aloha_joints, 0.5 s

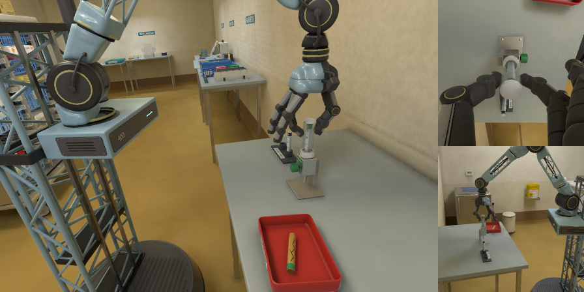R joints -20 32 -26 105 18 47 153, 700 0 201, 0 0 -100, -98 -21 0, 25, tips 0 -25 175, 30 95 176, 0 23 178, -30 95 176. Torso joints 567. Camera 564 -643 462, -16 89 -43, 99 14 -8
[-0.341, 0.551, -0.445, 1.838, 0.317, 0.824, 2.669, 0.16, 0.000, -0.025, 0.175, 0.030, 0.095, 0.176, 0.000, 0.023, 0.178, -0.030, 0.095, 0.176, 0.567]

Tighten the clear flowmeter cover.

[-0.339, 0.550, -0.442, 1.837, 0.313, 0.825, 2.659, 0.18, 0.000, -0.028, 0.176, 0.030, 0.095, 0.176, 0.000, 0.024, 0.178, -0.030, 0.096, 0.176, 0.567]
